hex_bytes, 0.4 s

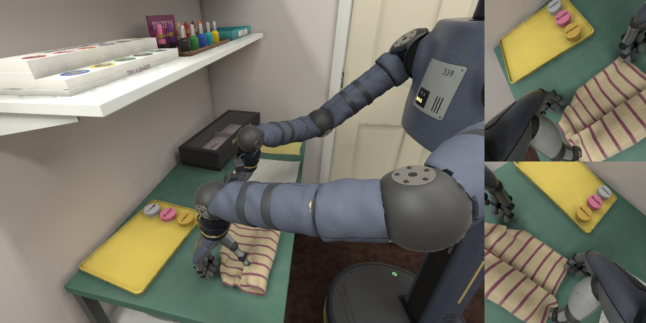R -5 512 594, 43 88 -21, -86 47 20, 75, tips 15 2 124, 21 93 125, 4 93 125, -12 92 122, -27 93 108. L -60 515 412, 47 88 -5, 83 -47 -30, 82, tips 15 -2 124, 20 -99 123, 5 -100 123, -12 -96 121, -28 -93 108. Base. Camera 1021, -3 50 87, 100 6 0

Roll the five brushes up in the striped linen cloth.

83F79A76B6698677D439880080080080080080080080080080080080080080080083E8677709A88528333AC80080080080F8478137F385380C7F681380080C81280E800800800
